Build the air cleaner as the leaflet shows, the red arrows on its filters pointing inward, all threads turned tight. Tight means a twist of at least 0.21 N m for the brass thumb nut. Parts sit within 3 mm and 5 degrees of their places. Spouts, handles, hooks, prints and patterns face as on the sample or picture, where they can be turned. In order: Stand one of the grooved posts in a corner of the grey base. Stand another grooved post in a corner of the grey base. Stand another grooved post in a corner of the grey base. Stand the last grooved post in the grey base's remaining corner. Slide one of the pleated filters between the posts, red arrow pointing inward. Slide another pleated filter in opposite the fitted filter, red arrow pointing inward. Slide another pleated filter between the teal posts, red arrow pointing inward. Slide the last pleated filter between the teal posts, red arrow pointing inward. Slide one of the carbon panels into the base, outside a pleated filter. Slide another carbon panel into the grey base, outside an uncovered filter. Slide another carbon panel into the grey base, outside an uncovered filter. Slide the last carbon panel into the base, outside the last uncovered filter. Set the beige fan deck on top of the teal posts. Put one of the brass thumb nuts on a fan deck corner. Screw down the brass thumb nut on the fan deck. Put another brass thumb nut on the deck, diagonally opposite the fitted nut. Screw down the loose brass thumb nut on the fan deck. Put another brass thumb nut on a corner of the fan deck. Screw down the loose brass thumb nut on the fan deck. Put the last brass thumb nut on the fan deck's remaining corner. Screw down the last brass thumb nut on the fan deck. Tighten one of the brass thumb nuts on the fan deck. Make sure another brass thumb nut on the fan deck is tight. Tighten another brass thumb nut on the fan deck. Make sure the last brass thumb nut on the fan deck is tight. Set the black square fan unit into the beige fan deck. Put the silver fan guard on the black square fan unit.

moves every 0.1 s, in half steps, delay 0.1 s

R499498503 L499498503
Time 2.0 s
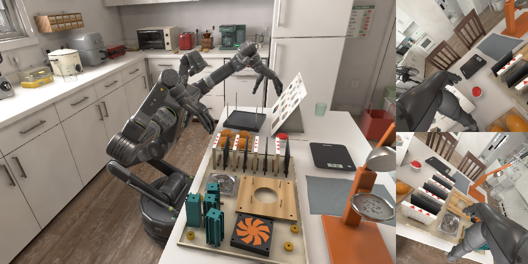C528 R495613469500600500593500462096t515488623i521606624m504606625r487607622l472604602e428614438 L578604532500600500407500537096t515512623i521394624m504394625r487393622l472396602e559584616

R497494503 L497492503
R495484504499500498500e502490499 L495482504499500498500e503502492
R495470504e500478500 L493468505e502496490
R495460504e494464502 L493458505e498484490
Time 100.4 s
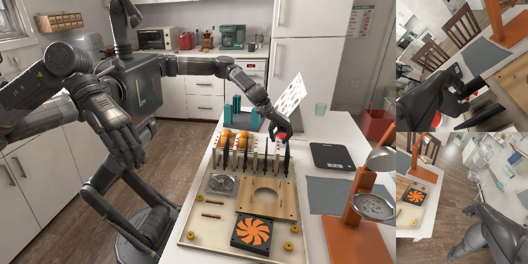C528 R455574367500600500578500437096t515488623i521606624m504606625r487607622l472604602e367564376 L580638477500600500404500526026t515474624i524433625m506432626r490460566l478460559e530577558

hold
hold
L499498506
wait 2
L498498502
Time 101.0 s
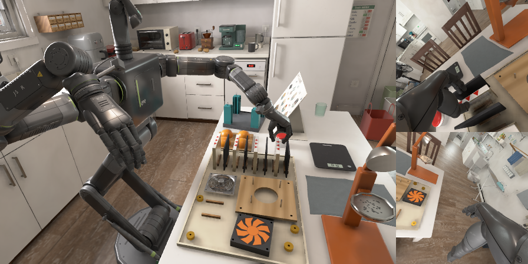C528 R455574367500600500578500437096t515488623i521606624m504606625r487607622l472604602e367564376 L580638477500600500404500526026t515474624i524433625m506432626r490460566l478460559e530577559

hold
hold
L501520504
L501540504e499514496
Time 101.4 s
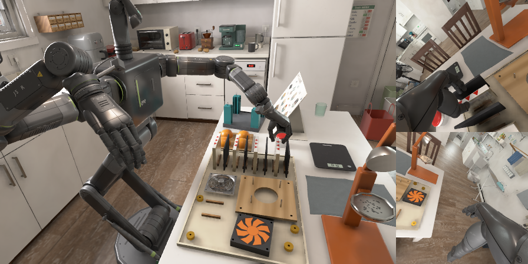C528 R455574367500600500578500437096t515488623i521606624m504606625r487607622l472604602e367564376 L580639477500600500404500526026t515474624i524433625m506432626r490460566l478460559e530577559

L499546504
L502534502
L500520502
L500508502
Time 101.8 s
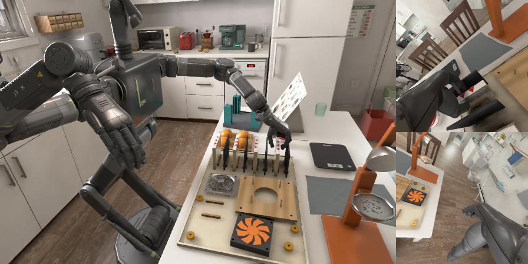C528 R455575367500600500578500437096t515488623i521606624m504606625r487607622l472604602e367564376 L580646478500600500404500526026t515474624i524433625m506432626r490460566l478460559e530580558

hold
hold
Lt500494500i500505500m500505500
hold
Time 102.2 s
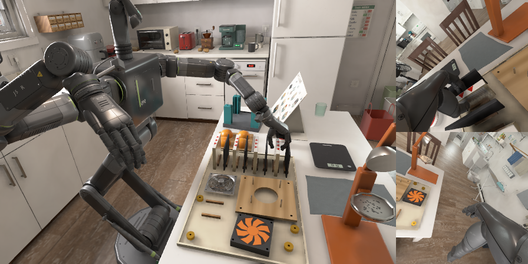C528 R455575367500600500578500437096t515488623i521606624m504606625r487607622l472604602e367564376 L580646478500600500404500526024t515473625i524434625m506433626r490460566l478460559e530580558

Li500505500m500506500
Lt500495500i500505500m500506500
Lt500496500i500505500m500506500
Lt500498500i500505500m500503500
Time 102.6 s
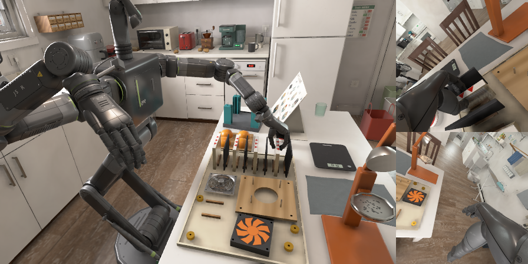C528 R455575367500600500578500437096t515488623i521606624m504606625r487607622l472604602e367564376 L580646478500600500404500526012t515468625i524440626m507441626r490460566l478460559e530580558

Lt501496499i500501500m500502499
Lt501491497i499502499m500503498r500500498l501500499
Lt501487496i499504498m499505497r500500497l501500497
Li499506498m499506497r500500497
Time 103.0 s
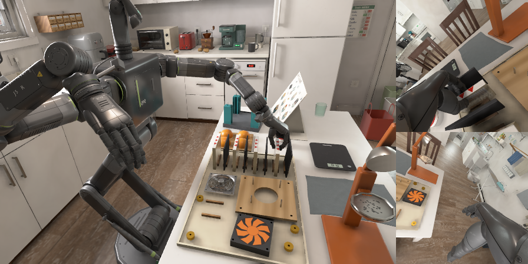C528 R455575367500600500578500437096t515488623i521606624m504606625r487607622l472604602e367564376 L580646478500600500404500526011t515466624i524440626m507440626r490460565l479460558e530580558

L500484502t501488496i499507498m499507497r500500497l500500498
L500458502r500500497l500500498
L500428500i499506498r500500497l500500498
L500406500e503450509
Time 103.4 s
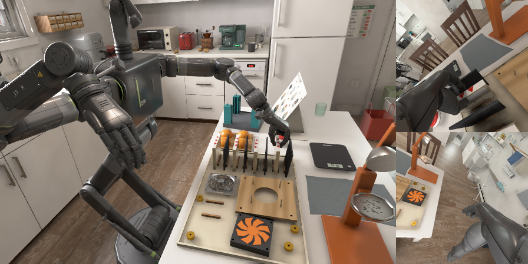C528 R455575367500600500578500437096t515488623i521606624m504606625r487607622l472604602e367564376 L580639478500600500404500526010t515466624i524441626m506441625r490460561l479460555e530577559

L500392510500498500500r500500497l500499498e502442514
L499390528500496500500e499444526
L498406557500492500500e494458546
L498426583500486500500r500499498l500499498e487468565
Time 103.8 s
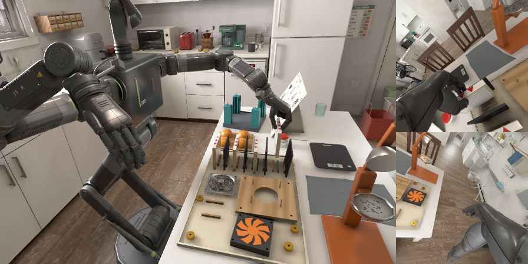C528 R455575367500600500578500437096t515488623i521606624m504606625r487607622l472604602e367564376 L580619483500600500403500524010t515466624i524441626m506441625r490460558l479459553e530567564

L498446603500478500500e478470577
L497464611500472502500
L496472613500466502500r499499499
L496480613500464502500
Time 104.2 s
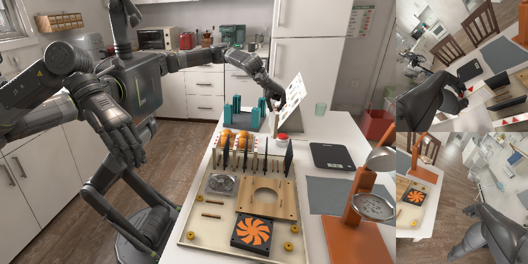C528 R455574368500600500578500437096t515488623i521606624m504606625r487607622l472604602e367563376 L579610505500600500400500505010t515466624i524441626m506441625r490459557l478458551e525563580

L498480613500464500500
L498482615502464500500r500498499
L498482615502464500500e463492562
L498484615500464500500e461494558
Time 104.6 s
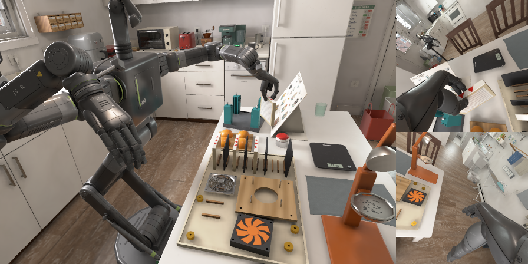C528 R455574368500600500578500437096t515488623i521606624m504606625r487607622l472604602e367563376 L578606528501600500402501479010t515466624i524441626m506441625r490457556l478458551e518562594

L496486613500464502500e460496556
L498486615500462502500e458500552
L498486615502464500500e459500548
L498488615502464500500e460502544
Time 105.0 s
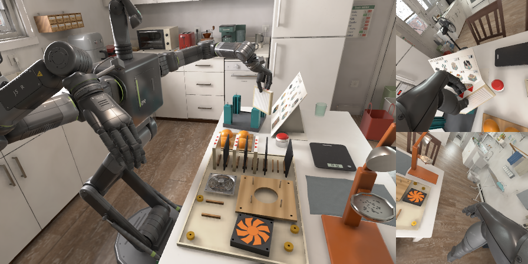C528 R455574368500600500578500437096t515488623i521606624m504606625r487607622l472604602e367564376 L578603551500600499411500455010t515466624i524441626m506441625r490457556l478458551e509562605

L498490617502462500500e458504541
L498490615500462500500
L498490613500464500500
L498492613500464502500
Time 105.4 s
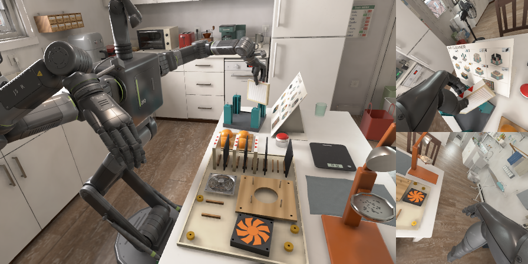C528 R455574368500600500578500437096t515488623i521606624m504606625r487607622l472604602e367564376 L577602575501600500425500434010t515466624i524441626m506441625r490457556l478458551e501563613

L498492615500464500500
L498492615502464500500
L498496615502464500500
L498500613500466500500
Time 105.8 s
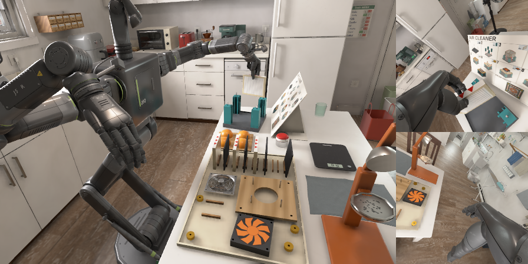C528 R454574368500600500578500437096t515488623i521606624m504606625r487607622l472604602e367564376 L576600598500600500444500417010t515466624i524441626m506441625r490457556l478458551e495564617

L499508609500472500500t500488497m500506498
L499516597502482500500
L500526571502490500500
L500534536
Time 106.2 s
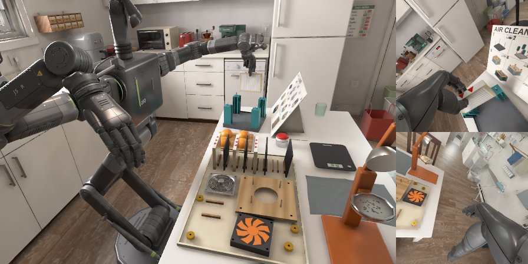C528 R454574368500600500578500437096t515488623i521606624m504606625r487607622l472604602e367564376 L576604619500600499457500410010t514466625i524441625m506441626r490457556l478458551e490566620

L502528511
L502516498
hold
hold
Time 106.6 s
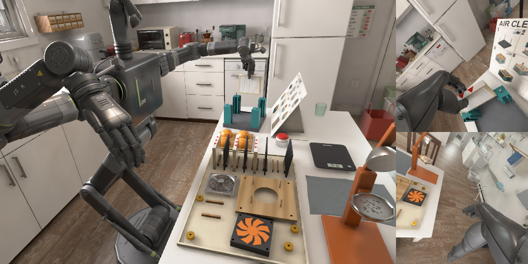C528 R455574368500600500578500437096t515488623i521606624m504606625r487607622l472604602e367564376 L576608619500600500457500410010t514466625i524441626m506441626r490457556l478458551e490566620

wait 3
L503498496
L503498494
hold
hold
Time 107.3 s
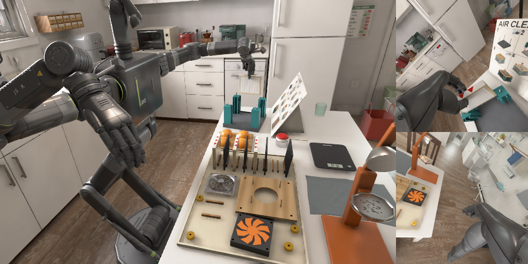C528 R455574368500600500578500437096t515488623i521606624m504606625r487607622l472604602e367564376 L576608619500600500457500410010t514466625i524441626m506441626r490457556l478458551e490566620

hold
L500512498498498498500
L500524498497498493500
L500522498497498495500
hold
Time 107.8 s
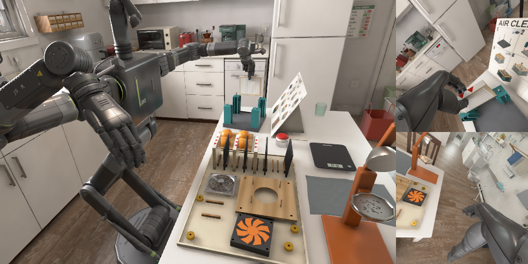C528 R455574368500600500578500437096t515488623i521606624m504606625r487607622l472604602e367564376 L576611619503600498458500409010t514466625i524441626m506441626r490457556l478458551e488567621

hold
hold
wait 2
L500500500
L500504500
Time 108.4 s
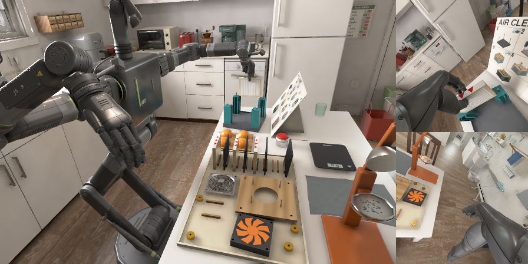C528 R455574368500600500578500437096t515488623i521606624m504606625r487607622l472604602e367564376 L576611619503600498459499409010t514466625i524441626m506441626r490457556l478458551e488567621

L500508500
L500510498
L500510500
L496506501502500498500t502488496i499506498m500507497
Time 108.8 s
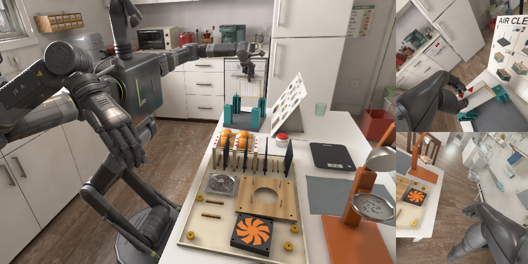C528 R455574368500600500578500437096t515488623i521606624m504606625r487607622l472604602e367564376 L576613619503600498459499409010t514466625i524441625m506441626r490457556l478458551e488567621

L493502503
L498504500500500500500
L503508496500500502500
L507510495501500504500
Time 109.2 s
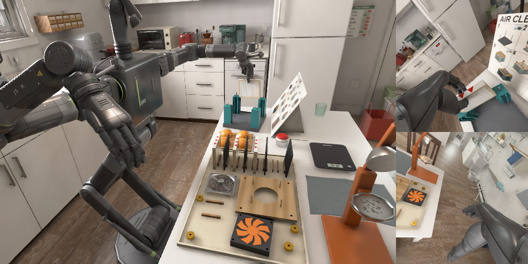C528 R454574368500600500578500437096t515488623i521606624m504606625r487607622l472604602e367564376 L575615619503600499459500409010t515466624i524441625m507441626r490457556l478458551e487567622

L507510497
L507508497502500502500
hold
hold
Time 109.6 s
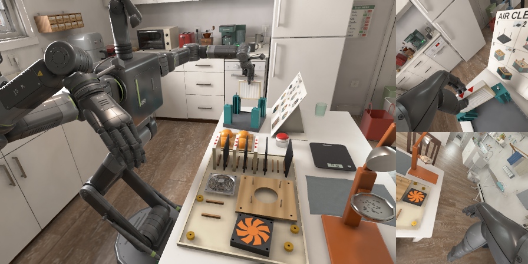C528 R455574368500600500578500437096t515488623i521606624m504606625r487607622l472604602e367564376 L576616619502600500459500409010t515466624i524441625m507441626r490457556l478458551e489567621

hold
L505510497500500502500
L507524497501500504500
L505540497501500504500
L504550499e509500497
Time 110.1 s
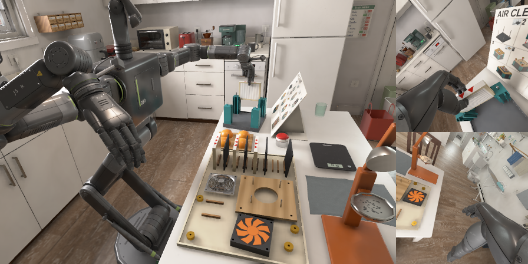C528 R454574368500600500578500437096t515488623i521606624m504606625r487607622l472604602e367564376 L576621619499600500459500409010t515466624i524441625m507441626r490457556l478458551e490568620

L502558498
L502562498
L500566500
L502564500
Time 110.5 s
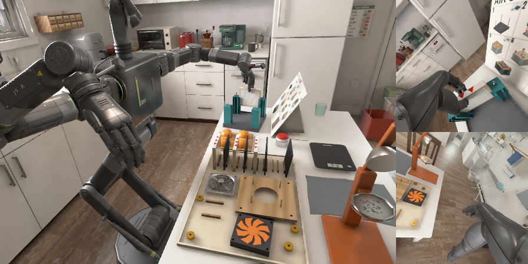C528 R454574368500600500578500437096t515488623i521606624m504606625r487607622l472604602e367564376 L576634619499600500459500409010t515466624i524441625m507441626r490457556l478458551e492569619

L502552498
L500540498
L500524500
L500512498
